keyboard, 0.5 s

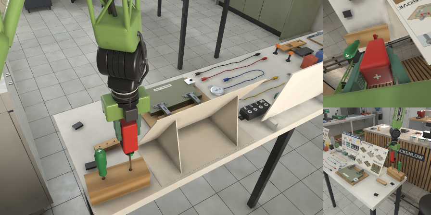R -73 551 509, 0 100 -1, 91 0 40, 42. Base. Camera 776, 2 66 75, 100 -3 0

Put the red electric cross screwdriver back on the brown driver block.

> a1 f47 x12
